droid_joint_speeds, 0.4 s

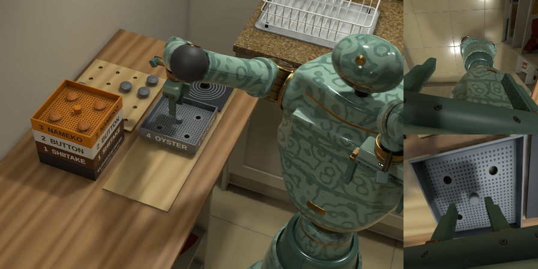R joints 129 14 99 134 -83 -67 -51, 148 -522 104, 2 -1 -100, -95 -30 -1, 46. L joints 138 41 -81 114 -97 136 -149, 308 162 377, 0 0 -100, 0 -100 0, 110. Torso joints 332. Base. Camera 1183 330 1327, -57 -41 -71, -62 78 5

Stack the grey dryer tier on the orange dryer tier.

[-0.02, 0.03, 0.03, 0.04, 0.05, 0.03, -0.09, 0.58, 0.00, 0.00, 0.00, 0.00, 0.00, 0.00, 0.00, 0.00, 0.000, 0.000, 0.000, 0.000]
